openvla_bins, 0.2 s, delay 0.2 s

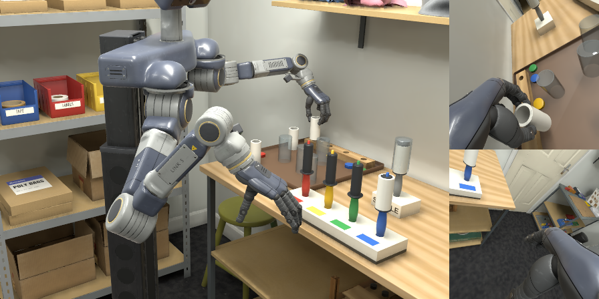R 91 151 1095, -1 94 34, 98 7 -17, 96, tips 15 -12 123, 21 106 124, 4 106 125, -13 107 122, -28 104 102. L 363 -116 2040, -1 94 34, -73 -24 64, 33, tips 15 -21 124, 24 -69 126, 6 -69 125, -10 -40 59, -21 -40 53. Base. Camera 731, 1 -94 -34

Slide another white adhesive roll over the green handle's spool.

128 128 128 128 128 128 255 128 128 128 128 128 128 128 128 128 128 128 128 128 128 128 130 119 92 124 127 129 48 128 128 128 128 129 127 128 128 128 128 128 127 128 127 127 128 128 128
